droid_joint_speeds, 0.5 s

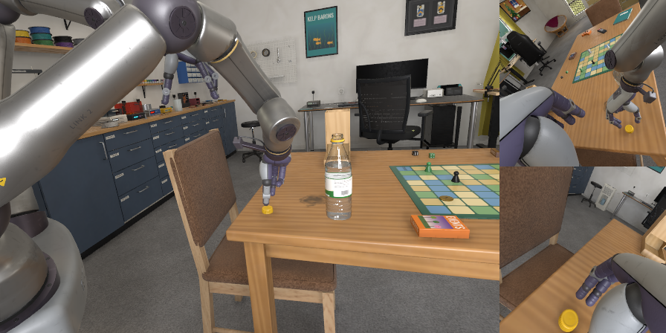R joints -3 47 85 23 29 -59, 585 -134 805, -12 12 -99, 73 68 0, 49, tips 17 19 137, 26 84 138, 5 85 138, -11 31 88. L joints -44 18 107 -43 40 47, 463 -10 1083, 0 0 -100, -93 36 0, 106, tips 17 12 136, 28 -115 137, 5 -116 138, -18 -116 134. Camera 123 -700 1099, 57 78 -28, 79 -61 -10

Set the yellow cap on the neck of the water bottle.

[0.01, 0.14, -0.03, 0.09, -0.09, -0.12, 0.53, 0.000, 0.000, 0.000, 0.000, 0.000, 0.000, 0.000, 0.000, 0.000, 0.000, 0.000, 0.000, 0.00, 0.00, 0.00, 0.00, 0.00, 0.00, 0.00, 0.000, 0.000, 0.000, 0.000, 0.000, 0.000, 0.000, 0.000, 0.000, 0.000, 0.000, 0.000]
